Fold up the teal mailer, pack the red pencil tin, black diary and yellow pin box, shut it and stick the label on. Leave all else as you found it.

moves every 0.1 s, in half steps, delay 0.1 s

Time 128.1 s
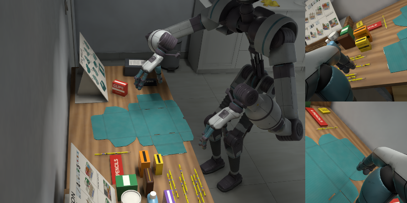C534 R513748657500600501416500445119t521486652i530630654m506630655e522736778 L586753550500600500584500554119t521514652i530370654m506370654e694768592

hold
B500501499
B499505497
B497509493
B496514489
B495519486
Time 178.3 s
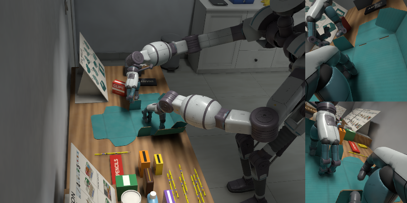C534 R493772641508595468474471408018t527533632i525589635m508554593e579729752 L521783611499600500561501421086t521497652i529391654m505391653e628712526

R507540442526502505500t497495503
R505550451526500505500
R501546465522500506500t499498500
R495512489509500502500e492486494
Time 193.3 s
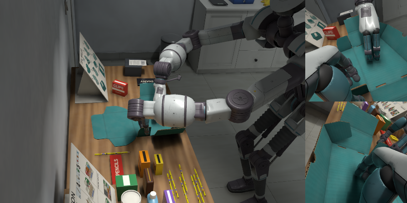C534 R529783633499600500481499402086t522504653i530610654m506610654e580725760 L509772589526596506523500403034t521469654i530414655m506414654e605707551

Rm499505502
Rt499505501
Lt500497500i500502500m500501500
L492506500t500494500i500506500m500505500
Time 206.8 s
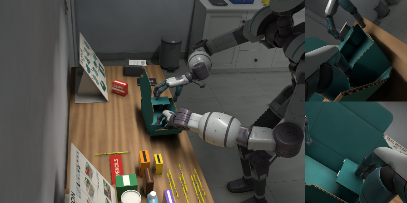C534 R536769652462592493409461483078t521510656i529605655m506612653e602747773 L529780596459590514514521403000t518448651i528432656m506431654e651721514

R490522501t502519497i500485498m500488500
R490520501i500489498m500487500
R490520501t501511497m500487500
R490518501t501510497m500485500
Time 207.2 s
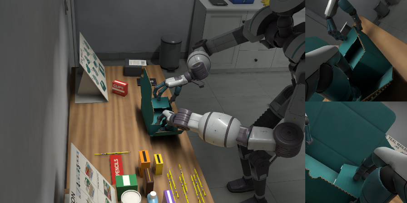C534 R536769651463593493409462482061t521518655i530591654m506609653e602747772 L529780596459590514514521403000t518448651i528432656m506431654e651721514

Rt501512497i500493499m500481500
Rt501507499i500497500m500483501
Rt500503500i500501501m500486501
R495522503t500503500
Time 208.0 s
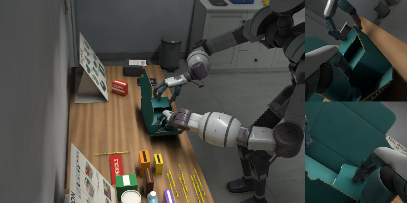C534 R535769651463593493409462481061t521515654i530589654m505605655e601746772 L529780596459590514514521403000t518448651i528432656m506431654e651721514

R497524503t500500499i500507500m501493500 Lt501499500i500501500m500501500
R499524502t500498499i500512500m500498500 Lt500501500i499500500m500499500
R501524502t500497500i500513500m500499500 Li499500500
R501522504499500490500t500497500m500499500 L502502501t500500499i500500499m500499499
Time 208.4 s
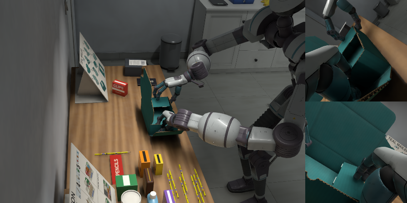C534 R535769651463593494409462482069t522513653i530599655m506607654e602746772 L529782597460591514514521403000t518450652i528430656m506430654e651721514

Rm500497501 L512474497t501501500i500499500
R499520502i500501500m500495501 L521454492t501504500i500496499m500495500
R501520502 L524442489t502510501i500489499m500491500e520464476
R501520502m501493502 L524440489502500499500t502514501i501487499m500488500e520464476
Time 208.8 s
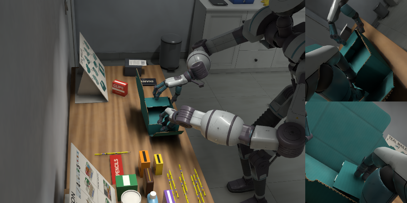C534 R536769651464593493409463481076t522510653i530605655m505609653e602746773 L533775596460591514514521403005t518453652i528428656m506426654e653719512

Rt500501500i500499500m501497501 L525438485505496497500t502514501m500489500e526466474
Rt500505500i500497500m501498501 L525446479512488491500t502513501i501492500m500490501
Rt500509500i500495500m500496500 L519452472519480487500t501512501i501492500m500490501
Rt500509500i500495500 L516466469523476484500t501512500i501490499m500489500
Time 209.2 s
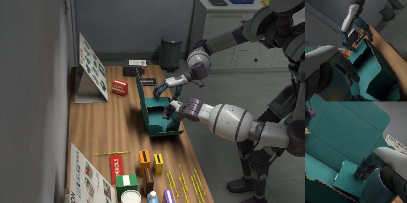C534 R536769652464593493409463482074t522512653i530603655m506610654e602746773 L539761592463591516521526406036t521470653i529414655m506412654e659712506

Rt500507500 L514474467522476482500t500511500i501489500m500489500
Rt500504500i500498500 L512476468522476482500t500511500i500489500m500489500
Rt500502500i500499500 L513474470524474483500t500511500i500489500m500489500
Rt500501500 L515474469524474483500t500512500i500489500m500489500
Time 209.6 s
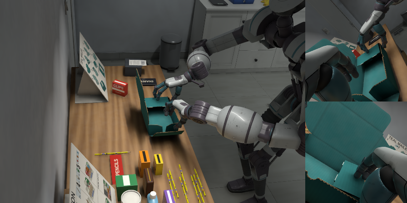C534 R536770651464593493409463481070t521515653i530601655m506611653e602746773 L542754585471592526542536417064t521483653i530401655m506399655e667709502

R497518503500502492500 L514474467523476484500t500512500i500489500m500489500
Rt501500500i500501500m500496501 L514476467523476484500t500512500i500489500m500489500e539476483
L515480469523474484500t500510500i500490500m500490500
L515484469523474484500m500495500
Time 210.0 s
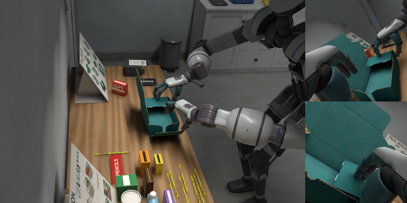C534 R536769651464593494409464482071t521515653i530601655m505611653e602746773 L546748579477590537562543434093t521498654i530386655m506384655e676705498

Rt499500500 L515492471523476484500m500499500
L513496470523476484500
L513502470523474484500
L515510471523474484500
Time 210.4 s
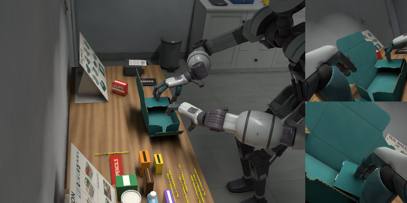C534 R536769652464593494409464482072t521514653i530602655m505611653e602747773 L550746573480586547578543455101t521503653i530382655m506382655e685701496

L516518473523474484500
L514524474523474484500
R496518501 L514532474523476484500
L514536475523476484500
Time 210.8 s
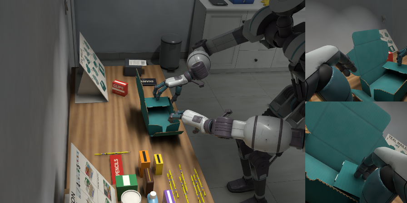C534 R536769652464593494409464482072t521514653i530602655m505611653e602747772 L554750567480578559591538481101t521503653i530382655m506382655e694699494

L514536474522474482500
L514536475522474482500
L514538475523474484500
L515538477521476484500
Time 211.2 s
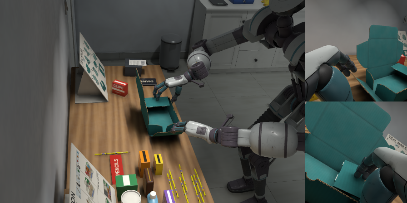C534 R536769651464593494409464482073t521513653i530602655m505611653e602747772 L557756562478571566596528502101t521503653i530382655m506382655e699698494

L513532480519478487500
L508524485514484490500
L504514491507492494500
hold
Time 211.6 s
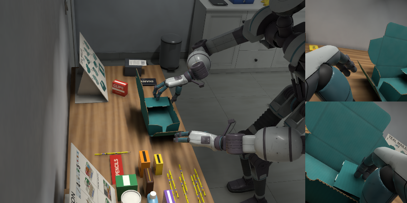C534 R536769651464593494409464482073t521513653i530602655m505611653e602747772 L560761559474565572597518519101t521503653i530382655m506382655e703697494

hold
hold
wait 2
L499500502
L501500502
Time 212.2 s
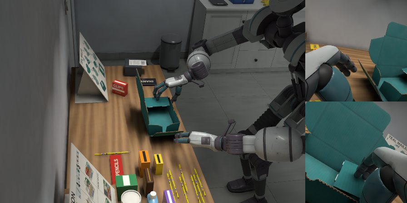C534 R536769651464593494409464482073t521513653i530602655m505611653e602747772 L560761559474565572597517519101t521503653i530382655m506382655e703697493

hold
hold
hold
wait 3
Le505512503
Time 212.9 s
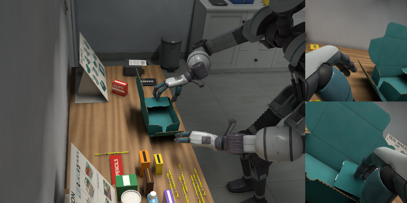C534 R536769651464593494409464482073t521513653i530602655m505611653e602747772 L561761559474565572597518519101t521503653i530382655m506382655e703696493

Le507520504
Le507520504
Le509520504
hold
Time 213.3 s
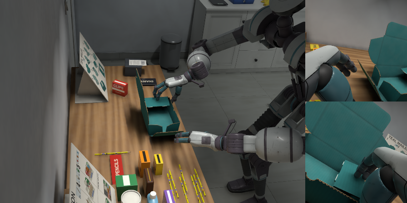C534 R536769651464593494409464482073t521513653i530602655m505611653e602746772 L561761559474565572597518519101t521503653i530382655m506382655e705700494

Le507520504
Le508526506
Le508524506
Le508522506
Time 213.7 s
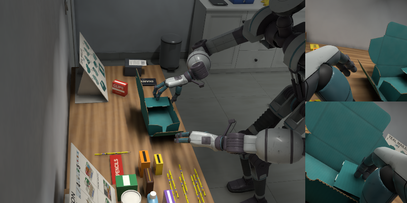C534 R536769651464593494409464482073t521513653i530602655m505611653e602747772 L561761559474565572597518519101t521503653i530382655m506382655e707705495

Le508528508
Le506528509
Le509530510
L496502501e509534512
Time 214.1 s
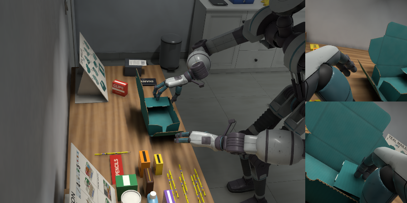C534 R536769651464593494409464482073t521513653i530602655m505611653e602746772 L561761559474565572597518519101t521503653i530382655m506382655e708711497

L494512510e504540514
L490526525e493542514
L485534537498500501500
L482538542
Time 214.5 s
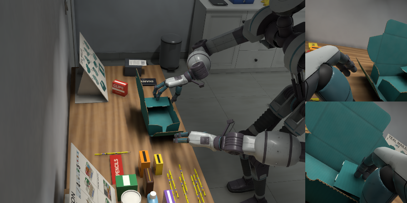C534 R536769651464593494409464482073t521513653i530602655m505611653e602747772 L560764562474565572597518519101t521503653i530382655m506382655e708718499

L482538542
L484540540499498498500
L486530539495498497500
L489516536491498498500
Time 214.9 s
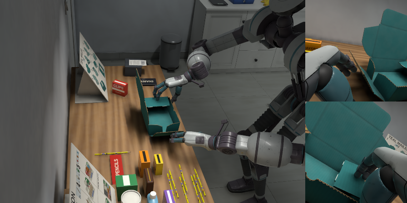C534 R536769651464593494409464482073t521513653i530602655m505611653e602747772 L556772571474566571597517519101t521503653i530382655m506382655e704724502

L490498534487498497500
L491484529484498496500
Rt500501500 L492476525482496496500
L493476527481496497500
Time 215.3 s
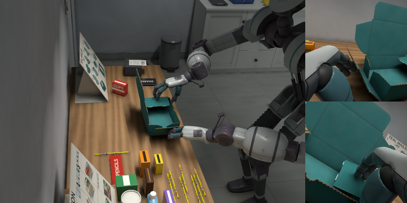C534 R536769651464593494409464482073t521513653i530602655m505611653e602747772 L555771578474573564597517519101t521503653i530382655m506382655e700728504

L493476527478498496500
L491476527478500496500
L491478529478500496500
L492480533476500496500i500500499
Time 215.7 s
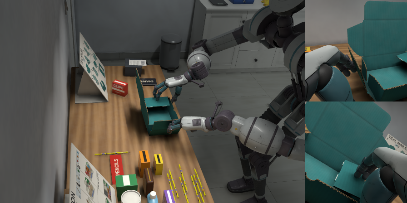C534 R536769651464593494409464482073t521513653i530602655m505611653e602747772 L554766583475582551597518518101t521503653i530382655m506382655e696733506

L492482533474502495500
L490482534474504495500
L488484534474506497500
L489488536472510497500
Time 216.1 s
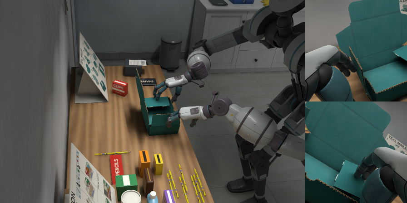C534 R536769651464593494409464482073t521513653i530602655m505611653e602747772 L552761591479592533598518512101t521503653i529382654m506382655e684737510

L489492536470518498500
L488500532470524498500
L488510526473524499500i501500501
L491520521475522500500
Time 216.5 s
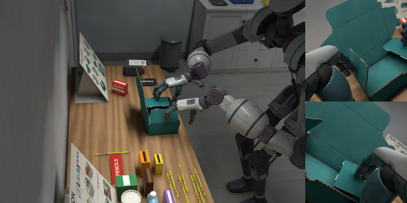C534 R536769651464593494409464482073t521513653i530602655m505611653e602747772 L550761596483597515598518494101t521503653i529382654m506382655e672736513

L494526518478520502500
L495528520482516501500
L492526523489512499500e477502508
L491520527495510495500
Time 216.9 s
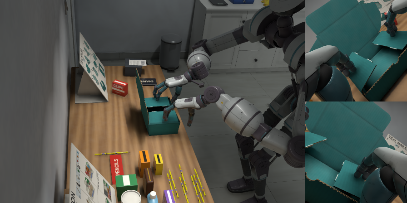C534 R536769651464593494409464482073t521513653i530602655m505611653e602747772 L550765600482598503596518480101t521503653i529381655m506382655e668737515

Rt500502500i500499500 L490520525498512492500i502502500
L492528523499518488500i500501500
L491534513496518485500
L491538505493516483500i499499500
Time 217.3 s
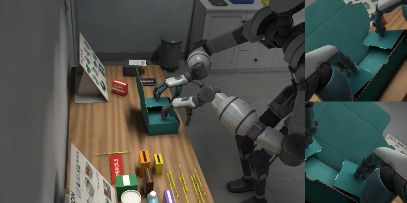C534 R536769652464593494409464482073t521513653i530602655m505611653e602747772 L548768605487599502595513471101t521503653i531383655m506381654e664737516

L494540500491510484500
L497538495488504487500
L498536492485500490500m500503501
L497532490485498490500
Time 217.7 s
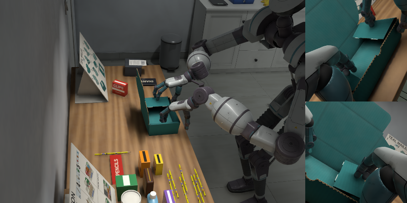C534 R536770652464593494409464482073t521513653i530602655m505611653e602747772 L548776604496600495593502464102t521503653i530382655m507380654e659736518

Rt500501500 L497530495491498488500m499504500
L494532500498500486500
L494534502503498487500m498504500
L496532501
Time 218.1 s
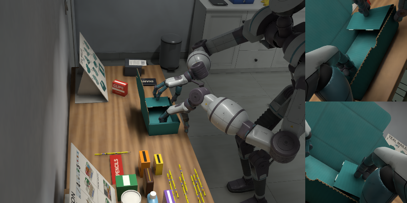C534 R536770652464593494409464482073t521513653i530602655m505611653e602747772 L548781604504599490593493464100t521503653i530382655m506382654e654738521

L499532498
L501532496
Rt500499500i500502500
L499530496495500491500
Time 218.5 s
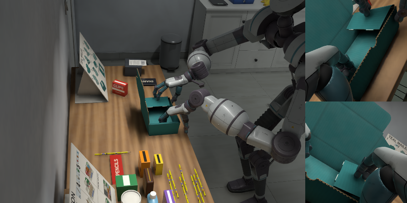C534 R536770652464593494409464482073t521514653i530602655m505612653e602747772 L548782604501600492593496464100t521503653i529383655m506382654e656738521

Li501498500
Rt500502500i500499500m501494501
R496512499500500492500t500500501i500501500m501495501 Li502498500m499502501
R496502499501498487500t500491501i500509501m501502502
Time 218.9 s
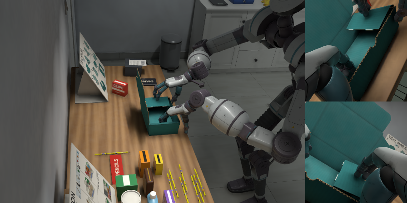C534 R536769652465593494408464482074t521514654i530603655m506612654e602747772 L548782604500600492593497464100t521503653i529383655m506382654e656739521

R500496494502496483500t500481500i500514501m500509501
R508496490503490481500t500481499i500515500m500512500e481478499
R514498484505484480500t500487499i500513499m500511500 Li502497500m499501500
R514498484505482480500i500512498m500507499 Li503496499m499500500
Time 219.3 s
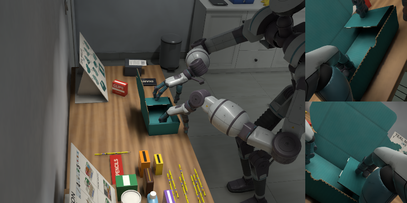C534 R539768650476597494407475475109t521493653i530621655m506624654e598743772 L548782604500600492593497464099t521503653i529383655m506383655e656738521

R514504484505484480500i500508498m500501500
R508512483505486480500i500501500
R502522485506488482500i500497501
R497530488506492484500m501496501
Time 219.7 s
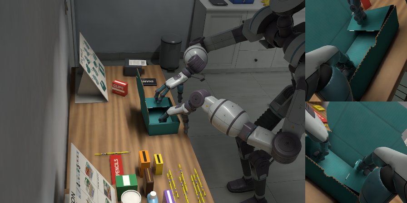C534 R543769647489599497408488464115t521491653i530626654m505627654e595741770 L548782604500600492593497464100t521503653i530382654m506382654e656738521

R494534493508498485500 L498522499
R495536495513504488500i500499500m501496501 L498514499
R494534500516508491500e482500470 L498506499i502496501
R493532504516508491500m499498500 L498498499m499500501
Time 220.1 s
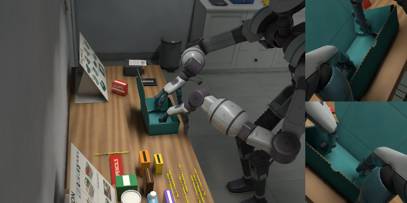C534 R543776646496600506407499464112t521491653i530624655m507624655e592742764 L548782604502600492593495464100t521503653i530382654m506382655e655738521

R494522508513506494500 L499492496495498497500m499500500
R497510505 L502486491495498505500m499500500e504486491
R499504504504502499500 L507486488494500510500i499503500
R500504508 L507494486i498503500
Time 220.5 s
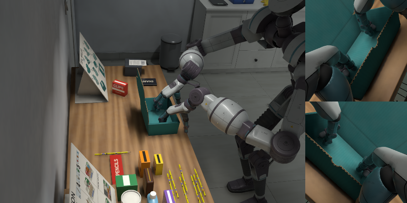C534 R542779647499599512406503467112t521491653i530624655m507623654e591741762 L548779602499599488593497464103t521503653i532379655m505381655e656736519

R499506513502500499500m499500500 L505502486496500501500i498503500
R496506516502500501500m498500500 L501504487
R495504514m498501500 L501504487496500501500m500502500
R497502513502502499500 L503504487
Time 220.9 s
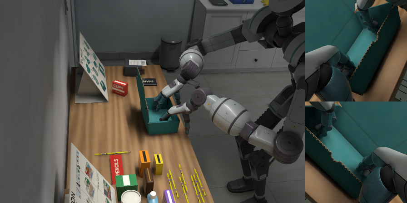C534 R541780650499599513406503467112t521491653i530624655m507623654e591741763 L549780600499599487593496464102t521503653i530382655m506380655e657735519

R497502513502502499500 L505502486m499503500
R497502513 L505502486
R497502513 L503502487m498505500
R495502514m496499501 L501502487
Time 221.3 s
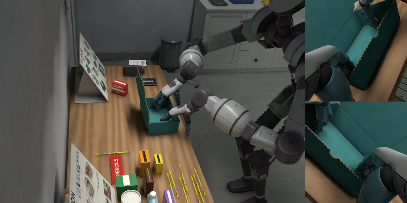C534 R541780651499599514406503466113t521491653i530624655m508625654e592740765 L549780598498599486593497463102t521503653i530382655m507378654e659735517

R495502514m495498501 L500502485m497507500
R496502516 L502502483m496508500
R494502518m494496500 L503502481m496510500
R494502518 L503502481m495511500
